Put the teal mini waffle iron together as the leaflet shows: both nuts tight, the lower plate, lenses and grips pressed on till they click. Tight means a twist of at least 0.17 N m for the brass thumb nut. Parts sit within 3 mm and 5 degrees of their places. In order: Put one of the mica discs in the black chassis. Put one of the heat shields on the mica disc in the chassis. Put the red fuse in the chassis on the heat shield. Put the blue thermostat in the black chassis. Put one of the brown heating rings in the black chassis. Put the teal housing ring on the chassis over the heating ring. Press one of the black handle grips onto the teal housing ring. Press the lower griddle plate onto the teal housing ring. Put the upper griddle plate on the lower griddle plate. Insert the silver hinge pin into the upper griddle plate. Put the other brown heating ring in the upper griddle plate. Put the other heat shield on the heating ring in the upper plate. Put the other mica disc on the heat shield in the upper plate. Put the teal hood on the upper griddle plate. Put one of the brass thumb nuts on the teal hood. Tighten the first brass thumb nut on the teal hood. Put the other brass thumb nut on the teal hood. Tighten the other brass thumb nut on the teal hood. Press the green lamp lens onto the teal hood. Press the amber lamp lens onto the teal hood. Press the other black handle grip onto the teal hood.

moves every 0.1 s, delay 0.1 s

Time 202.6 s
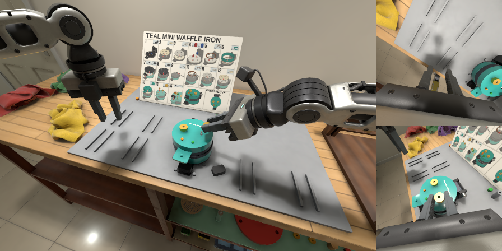C542 R511568327433561541552500585024e614528278 L447565331500600500599500512032e392514284 E501542

R494511503
R498510501
R500508500
R500507499
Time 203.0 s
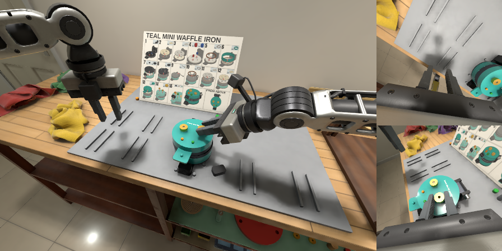C542 R509572329432561542552499585024e612530279 L447565331500600500599500512032e392514284 E501542

R500508499
hold
R501507499
hold
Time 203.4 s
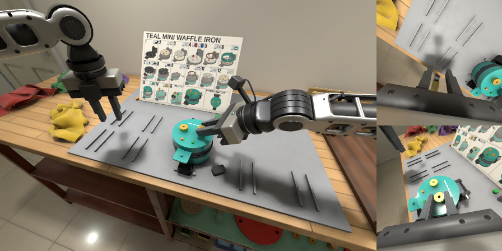C542 R508572329432560542552499585024e612530279 L447565331500600500599500512032e392515284 E501542

R501506499
R501503499
R501500498
R501499498
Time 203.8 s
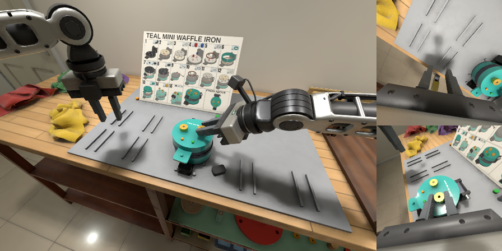C542 R509572329432561542552499585024e613530279 L447565331500600500599500512032e392515284 E501542

R500499500
R499500500
hold
R500500498
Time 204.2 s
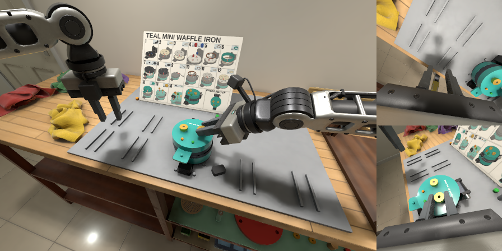C542 R508572328433561541552500585024e612529280 L447565331500600500599500512032e392514284 E501542

R501500498
R502501500
hold
R501501502
